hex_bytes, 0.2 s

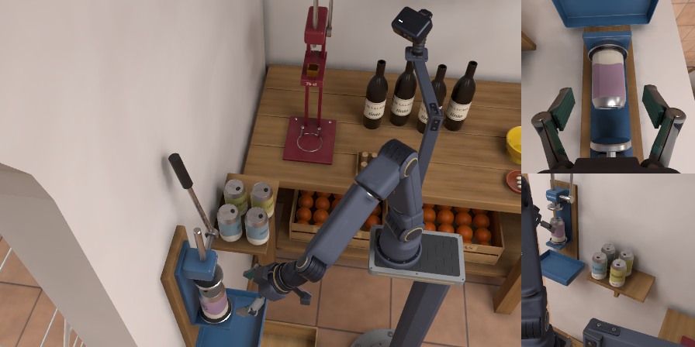R -87 1196 594, -67 73 11, -16 0 -99, 86. Camera 1374, -3 78 63, 100 4 0

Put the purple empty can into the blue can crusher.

done
